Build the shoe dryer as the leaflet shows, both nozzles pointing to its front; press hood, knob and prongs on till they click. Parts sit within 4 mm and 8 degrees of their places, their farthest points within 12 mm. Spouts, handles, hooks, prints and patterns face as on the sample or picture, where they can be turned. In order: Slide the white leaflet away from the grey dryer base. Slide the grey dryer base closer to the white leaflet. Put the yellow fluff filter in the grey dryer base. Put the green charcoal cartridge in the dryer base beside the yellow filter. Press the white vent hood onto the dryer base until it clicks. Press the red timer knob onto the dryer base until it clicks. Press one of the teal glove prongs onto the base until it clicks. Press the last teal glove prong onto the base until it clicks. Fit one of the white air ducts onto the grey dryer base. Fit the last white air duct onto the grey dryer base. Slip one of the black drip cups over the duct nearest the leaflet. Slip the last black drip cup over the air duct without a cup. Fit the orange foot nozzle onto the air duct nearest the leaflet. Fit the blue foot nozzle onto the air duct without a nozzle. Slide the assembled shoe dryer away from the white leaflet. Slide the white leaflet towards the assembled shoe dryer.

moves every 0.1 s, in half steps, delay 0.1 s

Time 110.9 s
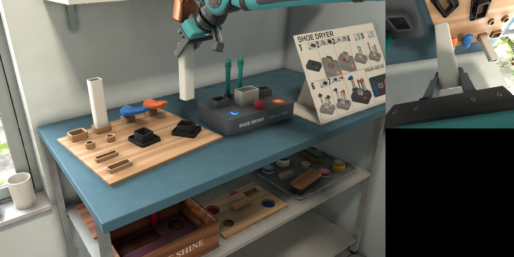C525 R496550510452570553426500433039

R645472561500508500500
R645472563499510499500
R645474566500512497500
R643478570500514497500
R642482574500516497500
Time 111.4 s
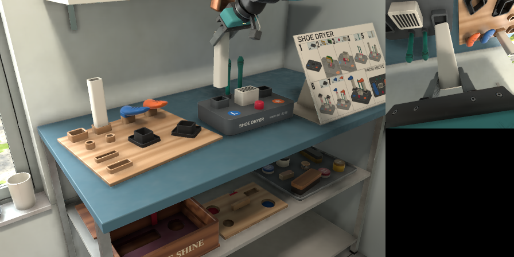C525 R520546520454570555423499436039

R639490579498518499500
R636500582498518499500
R624516584498518499500
R609532582501516498500
R579548565501514498500
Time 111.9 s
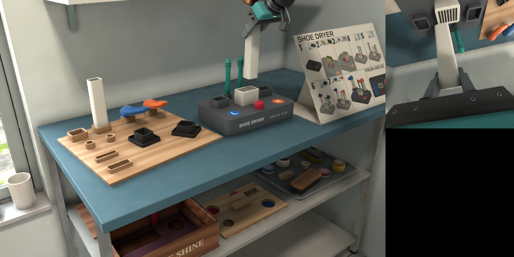C525 R548545537461571559416499445039

R552554545
R527548524
R513536510500504500500
R505520503
hold
